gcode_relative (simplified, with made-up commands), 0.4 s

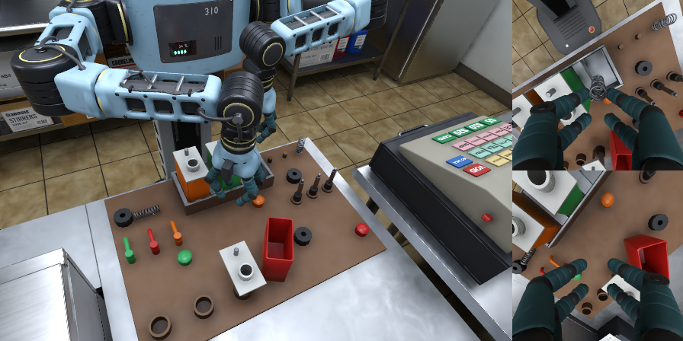R 517 -74 194, -1 0 -100, 75 67 0, 24, tips 19 -20 131, 19 20 131, -19 20 131, -19 -20 131. L 376 38 195, -2 1 -100, 50 86 0, 17, tips 19 17 131, 19 -16 131, -19 -16 131, -19 17 131. Base. Camera 862 -257 703, -55 36 -75, 46 88 9

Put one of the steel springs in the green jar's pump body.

T1 G91 G1 X31.0 Y-9.1 Z-5.5 A0.2 B0.3 C-8.4 S24.0
T2 G91 G1 X6.2 Y-39.4 Z21.3 A-0.1 B0.2 C0.0 S13.4
